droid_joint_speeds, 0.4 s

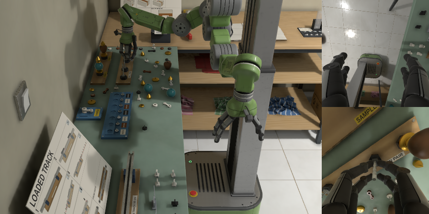R joints 20 -3 44 60 136 125 -122, 490 -348 49, 1 -1 -100, -53 -85 0, 7, tips 19 -11 146, 18 12 146, -18 11 147, -18 -11 146. L joints 94 -31 93 54 111 159 -160, 53 565 209, 0 0 -100, 100 7 0, 126, tips 18 74 147, 18 -74 147, -18 -74 147, -18 74 147. Torso joints 741. Base. Camera 305 1602 1016, 0 -83 -56, -100 0 -1

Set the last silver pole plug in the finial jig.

[0.00, 0.04, -0.10, -0.02, 0.08, -0.13, 0.07, 0.95, 0.000, 0.000, 0.000, 0.000, -0.003, 0.000, 0.000, 0.000, 0.000, 0.000, 0.000, 0.000, -0.01, -0.01, 0.01, 0.00, 0.00, 0.00, 0.00, 0.00, 0.000, 0.000, 0.000, 0.000, 0.000, 0.000, 0.000, 0.000, 0.000, 0.000, 0.000, 0.000, -0.001, 0.000, 0.000, 0.000]
